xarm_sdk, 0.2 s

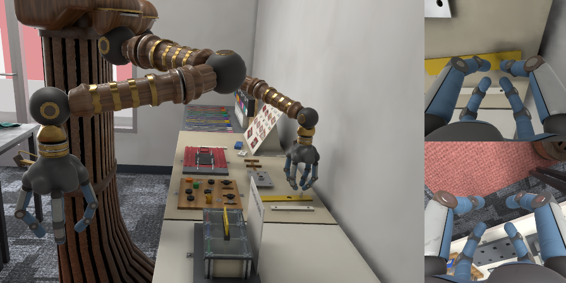R 48 -720 199, 0 0 -100, 94 34 0, 60, tips 0 -40 179, 40 0 179, 0 40 179, -40 0 179. L 784 -112 67, 0 0 -100, 69 72 0, 30, tips 0 25 179, 25 0 179, 0 -25 179, -25 0 179. Base. Camera 349 -1459 644, 5 96 -29, 100 -3 5
right.set_servo_cartesian([47.7, -720.3, 198.7, 179.9, 0.0, 110.1])
right.set_gripper_position(260)
right.move_thumb(0.0, -39.8, 178.7)
right.move_index(39.6, 0.0, 178.8)
right.move_middle(0.0, 39.6, 178.7)
right.move_ring(-39.7, 0.0, 178.8)
left.set_servo_cartesian([783.7, -111.5, 67.2, 179.9, 0.0, 136.0])
left.set_gripper_position(132)
left.move_thumb(0.0, 25.0, 178.8)
left.move_index(24.8, -0.1, 179.2)
left.move_middle(-0.3, -25.1, 179.2)
left.move_ring(-25.1, -0.3, 178.9)
base.move(0.0, 0.0, 0.0)

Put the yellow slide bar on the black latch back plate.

right.set_servo_cartesian([47.7, -720.7, 198.5, 179.9, 0.0, 110.1])
right.move_thumb(0.0, -39.4, 179.0)
right.move_index(39.6, 0.0, 179.4)
right.move_middle(0.0, 39.6, 179.4)
right.move_ring(-39.6, 0.0, 179.4)
left.set_servo_cartesian([768.2, -112.7, 64.2, 180.1, -0.2, 136.0])
left.move_thumb(0.0, 24.2, 178.5)
left.move_index(24.8, -0.5, 178.5)
left.move_middle(-0.2, -24.6, 178.9)
left.move_ring(-25.2, -0.4, 179.0)
base.move(0.0, 0.1, 0.0)
